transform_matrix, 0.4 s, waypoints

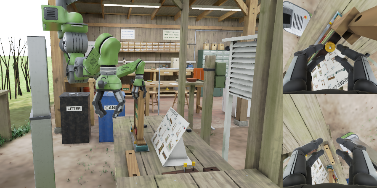R 139 -676 1137, 1 0 -100, -85 53 -1, 34, tips 19 -25 147, 18 25 147, -18 24 146, -18 -25 147. L 580 95 1027, 0 0 -100, 93 37 0, 34, tips 18 25 147, 18 -25 147, -18 -22 146, -18 22 146. Base. Camera -75 -1495 1364, 38 91 -18, 92 -39 1
right matrix: -0.532 -0.847 0.010 0.139 -0.847 0.532 0.005 -0.676 -0.009 -0.006 -1.000 1.137; gripper: 0.034; thumb: 0.019 -0.025 0.147; index: 0.018 0.025 0.147; middle: -0.018 0.024 0.146; ring: -0.018 -0.025 0.147
left matrix: -0.370 0.929 0.000 0.580 0.929 0.370 0.002 0.095 0.002 0.001 -1.000 1.027; gripper: 0.034; thumb: 0.018 0.025 0.147; index: 0.018 -0.025 0.147; middle: -0.018 -0.022 0.146; ring: -0.018 0.022 0.146
base: 0.000 0.000 0.000

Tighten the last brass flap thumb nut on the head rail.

right matrix: -0.535 -0.845 0.005 0.139 -0.845 0.535 0.001 -0.677 -0.003 -0.004 -1.000 1.137; middle: -0.018 0.025 0.146; ring: -0.018 -0.024 0.147
left matrix: -0.442 0.897 0.000 0.581 0.897 0.442 -0.002 0.095 -0.001 -0.001 -1.000 1.027; gripper: 0.033; thumb: 0.018 0.024 0.147; index: 0.018 -0.024 0.146; middle: -0.018 -0.025 0.146; ring: -0.018 0.024 0.146
